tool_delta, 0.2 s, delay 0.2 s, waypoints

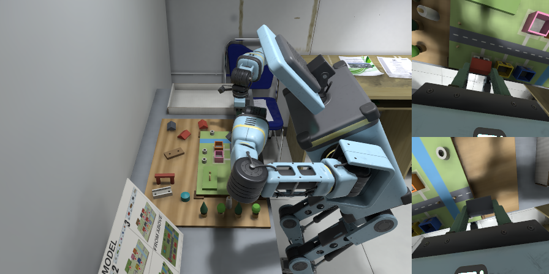R 140 861 1289, -1 100 0, 10 0 99, 51. L 158 847 964, -2 100 0, 2 1 100, 48. Base. Camera 952, -1 60 80, 100 1 0

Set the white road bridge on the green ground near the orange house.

R473392498500499500495 L592479499500511490500 B499500500
